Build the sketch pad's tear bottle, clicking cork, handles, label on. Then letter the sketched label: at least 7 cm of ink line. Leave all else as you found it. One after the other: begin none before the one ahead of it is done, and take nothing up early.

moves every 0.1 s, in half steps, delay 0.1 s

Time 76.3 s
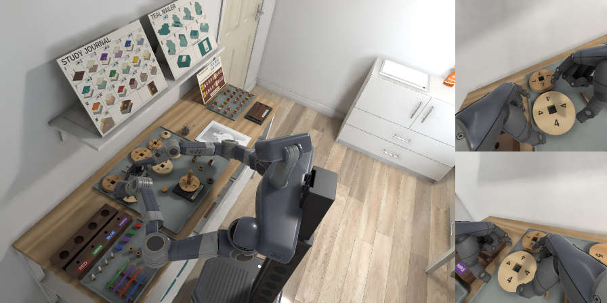C545 R437813497479572434405500530056t515498624i515596625m506543574r490540566l479539560e548791546 L431813477506598521595500469057t515502624i515404625m506456574r490460566l479461559e478758383

R500502500 L501500499
R501514499 L500512500499500501500
R503526500 L501526501
R503534500 L503534503
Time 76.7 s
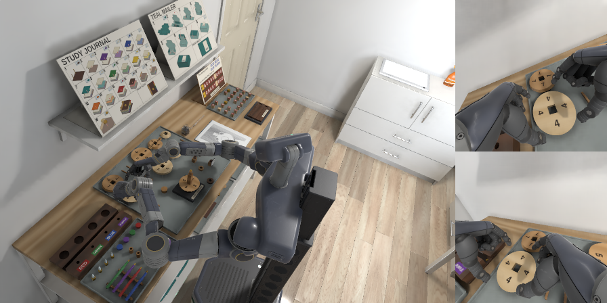C545 R437814497478572434405499531056t515498624i515596625m506543574r490540566l479539560e548792546 L430814476506598520595501470057t515502624i515404625m506456574r490460566l479461559e478759383

R503538500 L503536500500498500500
R503532500 L501528499
R503520500 L501520499e500508506
R504508498 Le500500503
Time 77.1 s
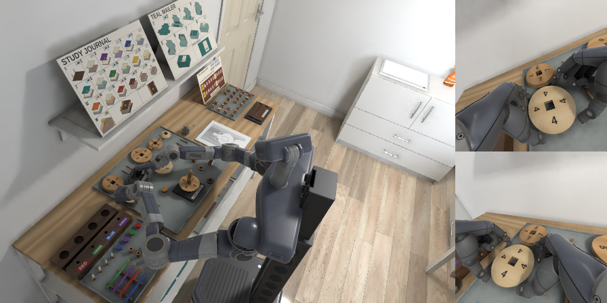C545 R437822498478572434405499531056t515498624i515596625m506543574r490540566l479539560e549796544 L430821477506598520596500470057t515502624i515404625m506456574r490460566l479461559e479763384

L503502500
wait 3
R501498499
Rt500507500i500495500 Lt500496500i500505500
hold
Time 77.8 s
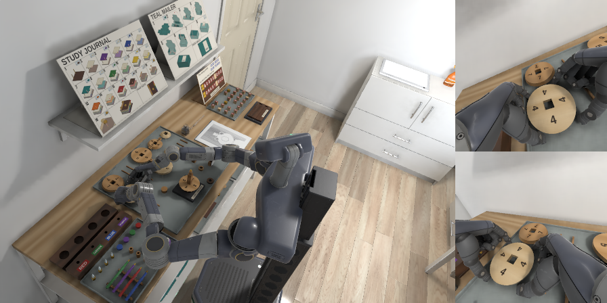C545 R438823498478572434405499531056t515498624i515596625m506543574r490540566l479539560e550796544 L430823477506598520596501470057t515502624i515404625m506456574r490460566l479461559e479763384

Lt500496500i500505500
Rt500502500 Lt500496500i500504500
Rt500504500i500497500m500500499r500501499l500500499 Lt500499500
Rt500501500m500500501r500501500l501500500 Lt500497500i500504500m500500498r500500498l500500499
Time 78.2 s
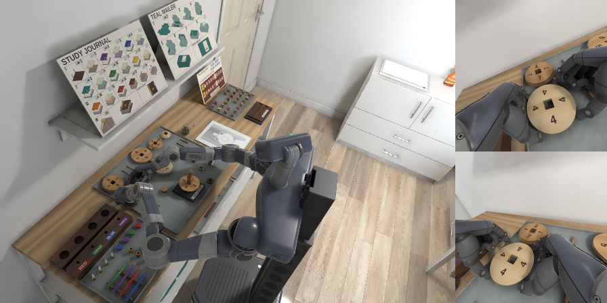C545 R437823498478572434405499531048t515505624i515591625m506543574r490540566l479539560e550796544 L430823477506598520596501470049t515498625i515410625m506456574r490460566l479461559e479763384

Rt500504500i500497500m500500499r500500499l500500499 Lt500499500i500501500m500500501r499500500l499500500
Rt500499500m500500501r500500501l500500501 Lt500497500i500503500m500500499r500500499l500500499
Lt500497500i500504500m500500498r500499498l500500499
Rt501499501 Ll501499498
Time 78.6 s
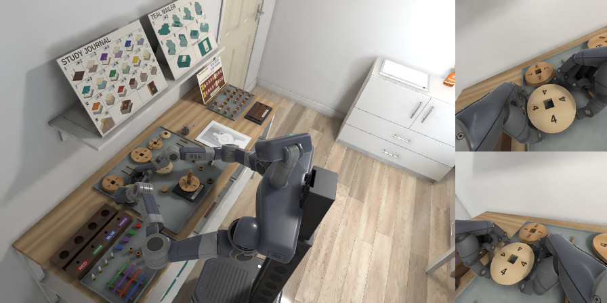C545 R437823498478572434405499531044t514507624i515589625m506543574r490540565l479539559e550796544 L430823477506598520596501470046t515496624i515412625m506456574r490460566l478461559e479763384

Rt501499501 Lt501497500m500500497r500499498
Lt501497500
hold
Rt501502500i501497500m500500499r500500499l500500499 Lm500500501
R500498497m500500497r500500498l500500498
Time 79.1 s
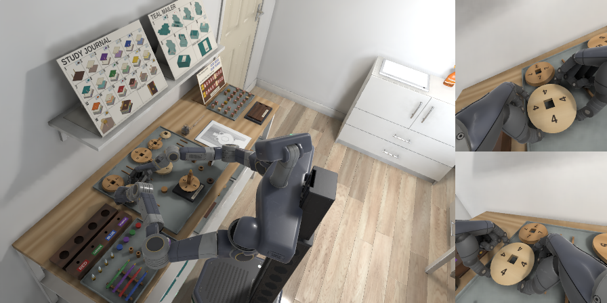C545 R437823498478572434405499531046t515504625i514588625m506543574r490540566l479539560e550796544 L430823477506598520596501470043t514494624i515415625m506456570r490459563l479460557e479763384

R503490497t500502500r500500497l501500497 L504488501
R507472498t500503500i500497500m500500497e496486510 L509472502t501499500m500500501r500501501
R524454503r500500498l500501498e507480522 L524454506l500501501
R549440509t501503500l500501499 L549440512
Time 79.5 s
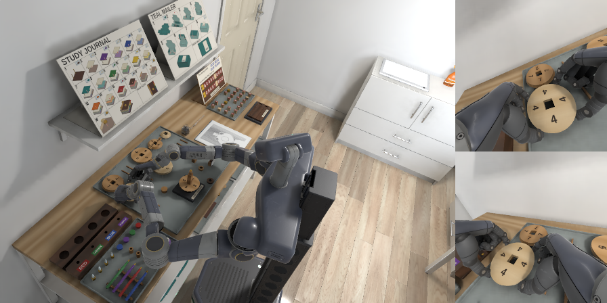C545 R438820498478572434405499531045t514505625i515587625m506544571r490540563l479539557e550795545 L431819477505598520596501471043t514494624i515415625m506456571r490459564l479460557e479762384

R570432515500500500500m500500499 L570432517e497460503
R580430518e528496517 L583432521500502500500e499456507
R586432518t501501500e556490531 L586432521i500501500e501458511
R586434518500500500500i500499500e560480535 L586432521e501460517
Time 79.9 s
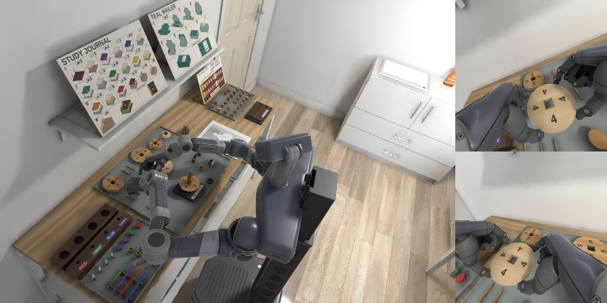C545 R453805501478572434405500531045t514505625i514587625m506544570r491540563l479540556e559793551 L446805481505598520595501470043t514494624i515415625m506456572r490460564l479461558e478753383

R586434518m500500501e557482529 L586432521e501460523
R586430518t501501500r500500501l500500501e554484524 L586432521e503460527
R586432518e556482521 L588434522m500500501e503460532
R586436518500500500500t501500500m500500501e558482517 L589438521e505460537
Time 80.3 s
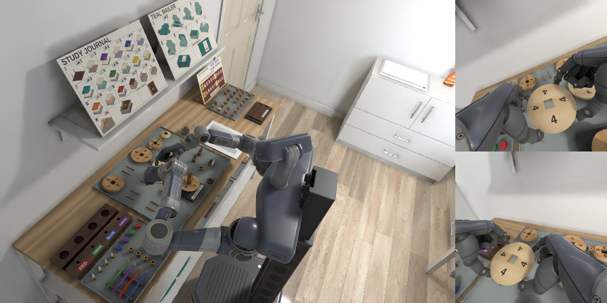C545 R472791506478572435405499532045t514505624i514587625m506544571r491540563l479540557e572790558 L465790485505598520595501470043t514494624i514415625m506456572r490460564l479461558e479744387

R590450519e566490511 L593448522500502500500e506466541
R597466520m500500501e575502503 L598464523i501501500e507472549
R597482520e582516490 L598484523e507480555
R590498519e581526479 L590500522e507488558
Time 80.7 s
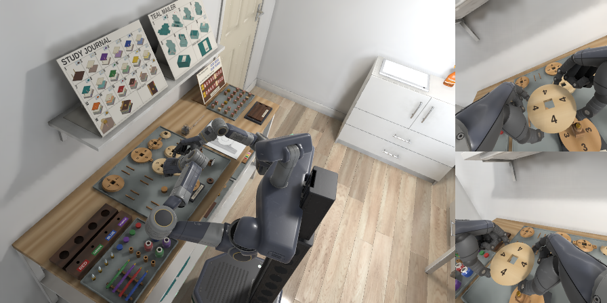C545 R492782510477573435405499532045t514505624i514587625m506543572r491540563l479540557e588788560 L484781490505598520595502469043t514494624i515415625m506456573r490460564l479461558e480736396

R567512515r500500501 L569514516e505500548
R536524505 L539526508e502508528
R513524498 L513524501e499508510
R501512496
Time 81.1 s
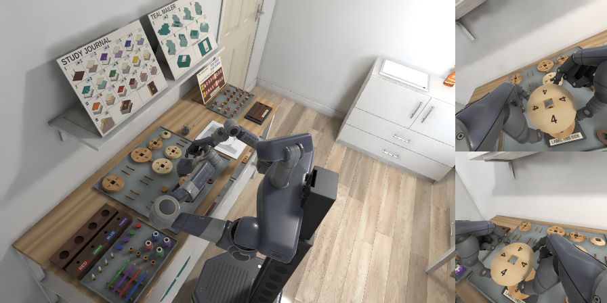C545 R504785513477572435405499532046t514505624i514587625m506544572r491540564l479540557e602794555 L497785493505598520595501469043t514494624i515415625m506456573r490460564l479461558e481736405

L501502499
hold
hold
R501514496l500499501 L503512497
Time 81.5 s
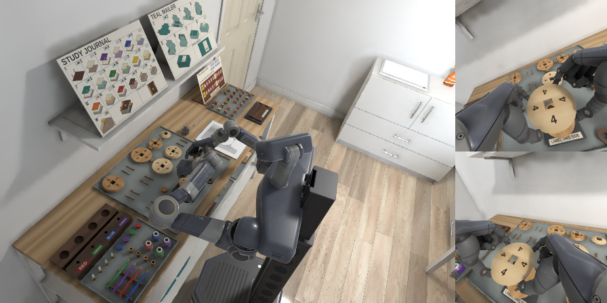C545 R504786513478572435405499532046t514505624i514587625m506544572r491540564l479540557e603795554 L497786493505598520595501469043t514494624i515415625m506456573r490460564l479461558e481736406

R501528496500498500500 L504528496501498499500
R501532496 L504534496
R500530497 L503530497500498500500
R500518497 L501516499
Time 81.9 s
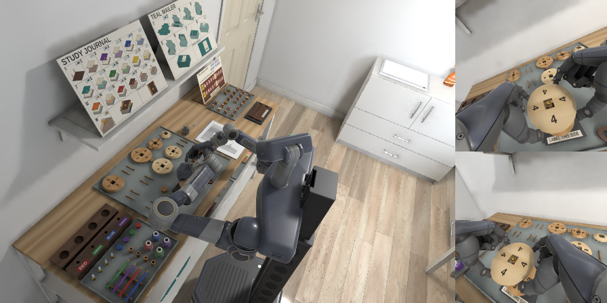C545 R504792513478572434405499531046t514505624i514587625m506544572r491540564l478539558e604799551 L497792493506598520595501470043t514494624i515415625m506456573r490460564l479461558e481739406

hold
L501500499
hold
R500500497
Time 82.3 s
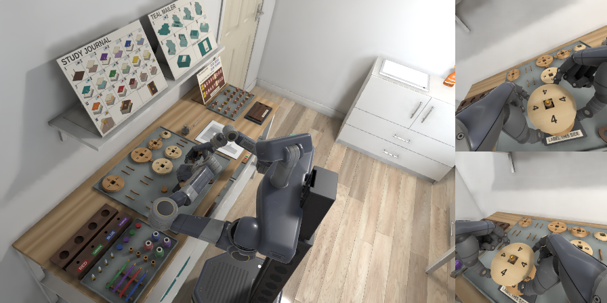C545 R504793513478572434405499531046t514504624i514587625m506544572r491540564l478539558e605801549 L497793493506598520595501470043t514494624i515415625m506456573r490460564l479461558e480740407

R500506497 L501504499
R501514496 L501512499
R501520496 L501520499e499508501
R501526496 L503526497e499508501
